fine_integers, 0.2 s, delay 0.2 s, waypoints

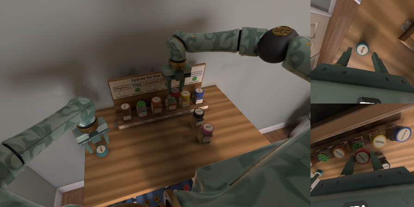R 572 -25 159, -2 1 -100, -7 -100 0, 45. L 456 342 54, 0 0 -100, 34 -94 0, 60. Base. Camera 60 209 609, 70 -19 -69, -28 -96 -2
57164,-2517,15883,-31341,1092,256,4455,45566,34175,5402,-30941,-5367,-18,6019,0,0,0

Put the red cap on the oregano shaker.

58435,-1580,15417,-31348,1189,9,3481,45533,34136,5430,-30974,-5186,-22,6019,2,-2,0
